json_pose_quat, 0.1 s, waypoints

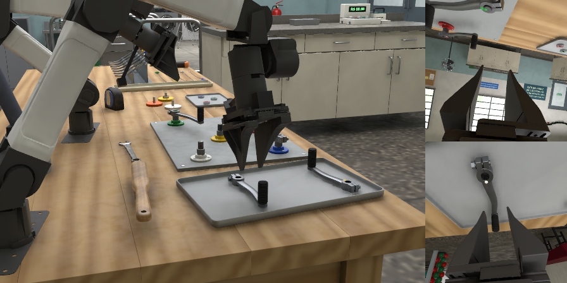R 441 -158 58, 12 -34 -93, 95 33 0, 34. L 307 353 136, 81 17 -57, -20 98 0, 40. Camera 313 -986 349, 7 96 -29, 100 -8 -1
{"right": {"position": [0.441, -0.158, 0.058], "rotation": [0.150, 0.571, 0.800, -0.106], "gripper": 0.034}, "left": {"position": [0.307, 0.353, 0.136], "rotation": [0.463, -0.089, 0.881, 0.047], "gripper": 0.040}}

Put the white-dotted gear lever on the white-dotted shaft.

{"right": {"position": [0.444, -0.176, 0.054], "rotation": [0.139, 0.613, 0.770, -0.109]}, "left": {"position": [0.308, 0.353, 0.136], "rotation": [0.461, -0.088, 0.882, 0.046]}}
